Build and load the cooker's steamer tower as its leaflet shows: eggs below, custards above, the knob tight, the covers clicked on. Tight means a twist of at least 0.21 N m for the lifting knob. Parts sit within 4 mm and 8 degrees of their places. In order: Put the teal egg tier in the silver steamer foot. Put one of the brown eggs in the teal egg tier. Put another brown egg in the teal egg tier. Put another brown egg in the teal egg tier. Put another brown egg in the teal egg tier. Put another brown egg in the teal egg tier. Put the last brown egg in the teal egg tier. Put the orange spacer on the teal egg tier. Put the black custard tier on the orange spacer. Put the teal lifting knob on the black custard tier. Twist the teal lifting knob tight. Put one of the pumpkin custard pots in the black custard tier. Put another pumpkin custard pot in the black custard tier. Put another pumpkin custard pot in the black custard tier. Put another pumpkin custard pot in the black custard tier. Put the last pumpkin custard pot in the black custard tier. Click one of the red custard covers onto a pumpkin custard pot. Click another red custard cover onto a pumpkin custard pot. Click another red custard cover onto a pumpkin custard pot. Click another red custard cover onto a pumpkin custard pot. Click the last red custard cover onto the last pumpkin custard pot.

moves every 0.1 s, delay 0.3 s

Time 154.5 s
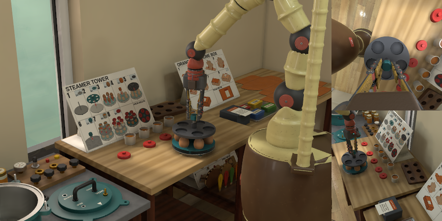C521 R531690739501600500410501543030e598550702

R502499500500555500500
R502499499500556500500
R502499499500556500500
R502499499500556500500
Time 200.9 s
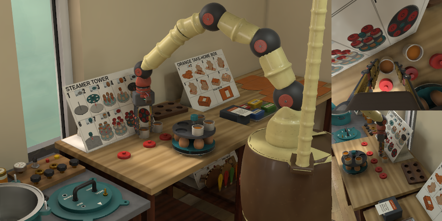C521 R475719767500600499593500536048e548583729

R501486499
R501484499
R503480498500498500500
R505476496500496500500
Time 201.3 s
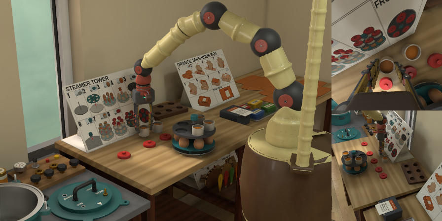C521 R475716767500600499593500536048e549582728

R510472491500492500500
R516469486500487500500
R522470480500484500500
R527471476500482499500
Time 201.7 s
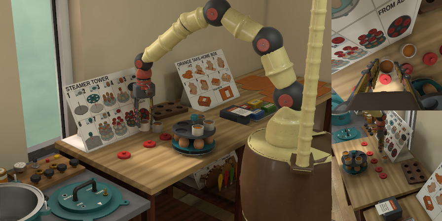C521 R476709766500600499592500539048e552578727

R530476474500481499500
R531479473500481499500
R533482472499482499500
R534485471499482499500
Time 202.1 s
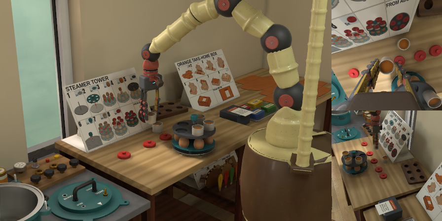C521 R485696759500600500581500559048e563567720

R534488470499481499500
R534491470500481499500
R532495472500482499500
R530501475499484499500
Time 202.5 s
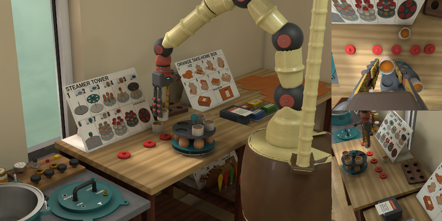C521 R499689747500600500561500579048e576558711

R523508481499489499500
R516513487499493500500
R509513493499496500500
R504511498
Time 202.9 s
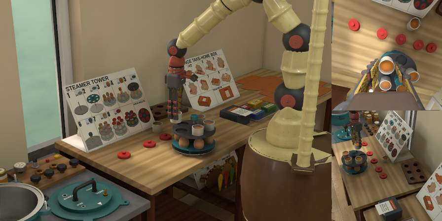C521 R514688734500600500536500593048e589552703

hold
R501500501
hold
hold
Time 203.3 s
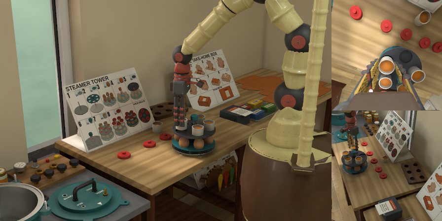C521 R517693731501600499532501595048e588553703

R501499500
R501501500
R501503500
R501503500
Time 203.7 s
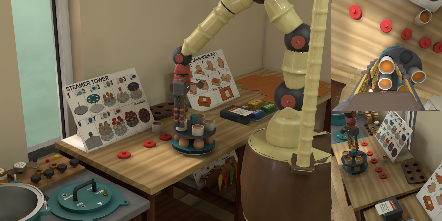C521 R517694732500600499532501595048e588553703

R501503500
R502504500
R502504500
R501502500
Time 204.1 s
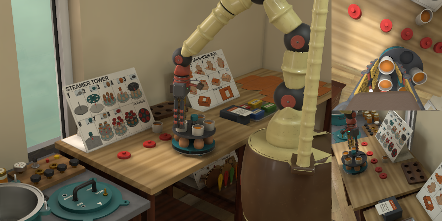C521 R517695731500600499532501595048e587554704

R501501500500500500510
R501500501500500500508
hold
hold
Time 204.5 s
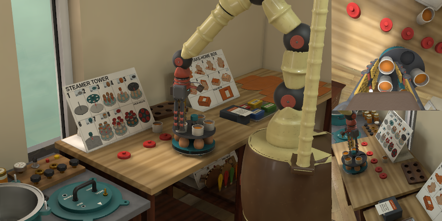C521 R517698731500600499532501595048e586555704

hold
R501499500
hold
hold
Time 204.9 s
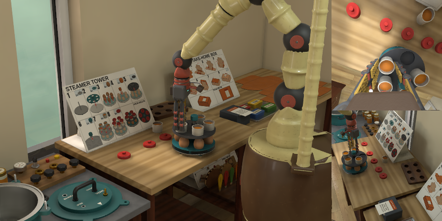C521 R517698732501600499532501595049e586555704

hold
R501492500
R501484502500500500505
R498477507500502500500
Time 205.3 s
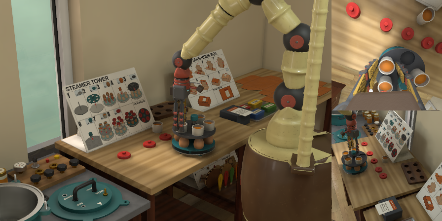C521 R517698731501600499532501595056e586555704

R495475514500505500500
R488480526500508500500
R483489536500511500500
R479498543500513500500
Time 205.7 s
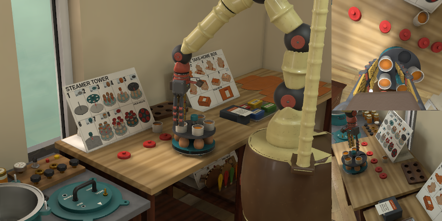C521 R516691733500600499534501594056e589553704

R479505545500513500500
R479510545501513500500
R480513544501513500500
R481516543501513500500
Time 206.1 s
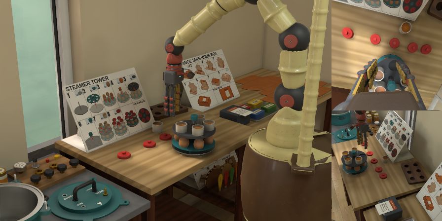C521 R507688749501600498549501587061e583555709

R481519542501513501500
R481522539502513501500
R483525535502513501500
R488525526501511501500
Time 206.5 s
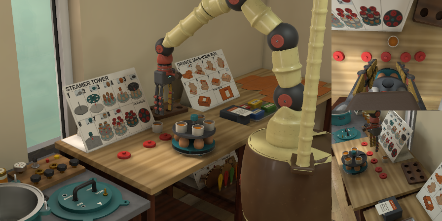C521 R498695768501600498565501576061e571563722

R492524517501508501500
R496519508501506501500
R499513501
R501505499501501501500
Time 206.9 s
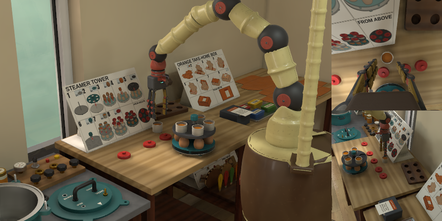C521 R491707783501600498578500562061e560575734

hold
hold
hold
R500499499
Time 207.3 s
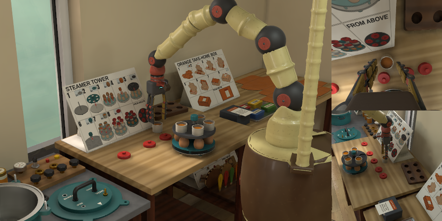C521 R490711783500600499580501560061e558578735

hold
R500498498
R500498498
hold
hold
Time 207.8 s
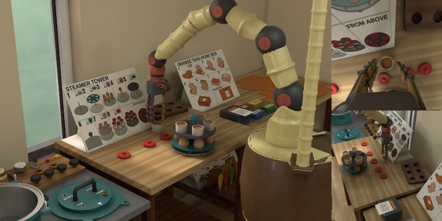C521 R490711783500600499580501560061e558578735

R501503498
R501508498
R501512498
R500512499
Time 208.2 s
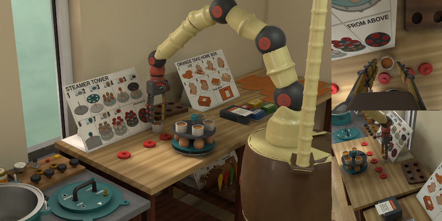C521 R490712783500600499580501560061e558578735

R501510499
R501507499
hold
R501500499
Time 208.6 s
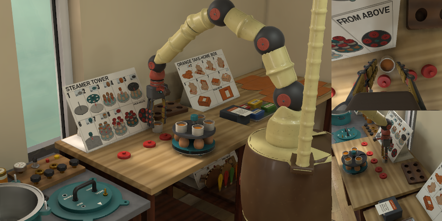C521 R490717783500600499580500560061e556580736

R501498499500500500483
hold
hold
hold
hold
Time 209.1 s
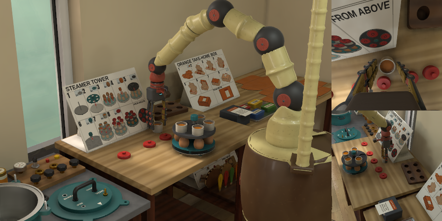C521 R490719783500600499580501560061e556581737

hold
hold
hold
R501498499501500500494
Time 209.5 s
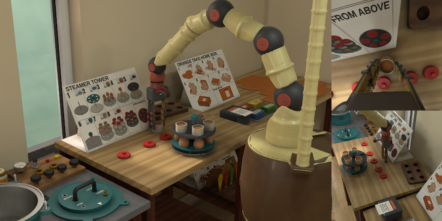C521 R490719783500600499580501560048e556581737

hold
hold
hold
hold
hold
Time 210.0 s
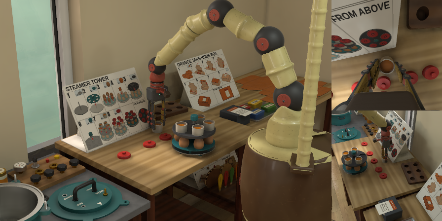C521 R490719783500600499580500560048e556581737

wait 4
R501498499
hold
hold
R501496499
R501493499
R501491499
R501489499
R501487499
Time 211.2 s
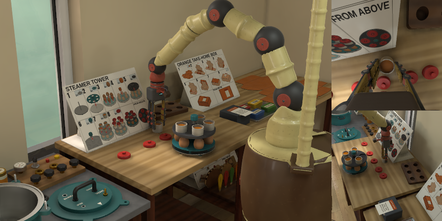C521 R490718783500600499580500560048e556581737

R500485499
R501483498
R502480496
R505475493
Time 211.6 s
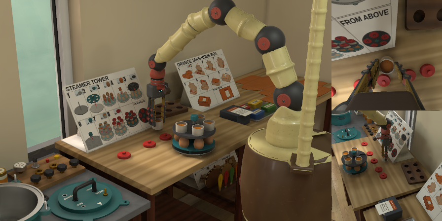C521 R490713783500600500580500560048e558578735

R509471489
R516469482
R521469475
R526472468
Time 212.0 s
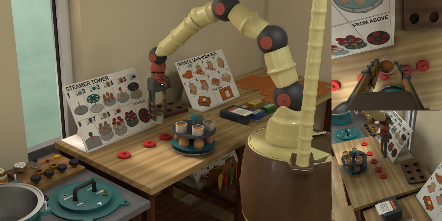C521 R492704781500600500580500560048e562572732

R530477464
R531482462
R531486463
R528491467
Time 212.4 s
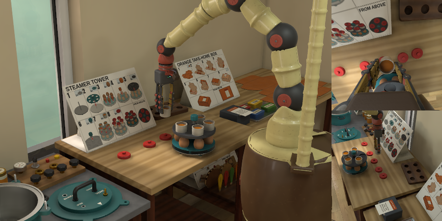C521 R501694770500600500580500560048e571564724

R525497471
R520503477
R515507483
R509509490
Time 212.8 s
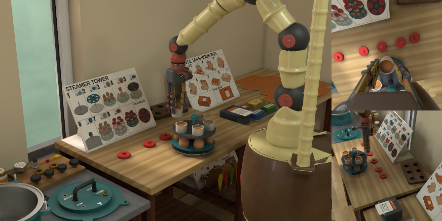C521 R514689756500600500580500560048e584556713

R504509496
hold
R501500500
hold
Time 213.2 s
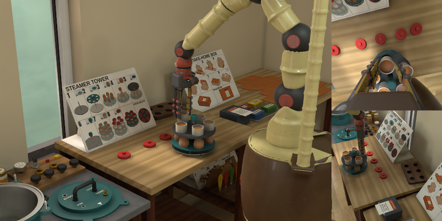C521 R519693750500600500580500560048e588554710

hold
hold
hold
R501499500
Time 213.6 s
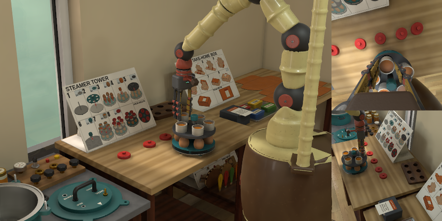C521 R519694750500600500580500560048e587555710

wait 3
R501499500
R501501501
R501503501
R501504500
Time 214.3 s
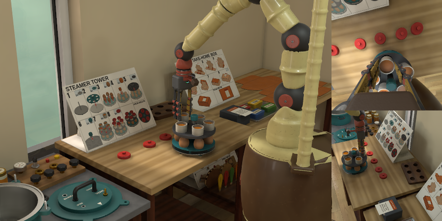C521 R519694750500600500580500560048e587555710

R501503500
R501503499
R501502499
R501501499
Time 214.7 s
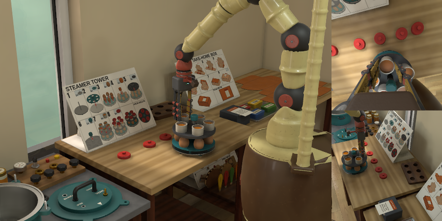C521 R519696750501600499580500560048e586556711

R501500500500500500510
R501499500500500500508
hold
hold
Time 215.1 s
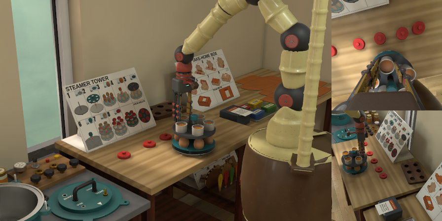C521 R519697750500600500580500560048e585556711

hold
hold
hold
hold
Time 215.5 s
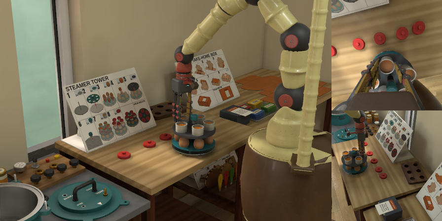C521 R519697750501600500580500560049e585556711

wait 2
R502492501
R502484505500500500469
R501478517
R500476530
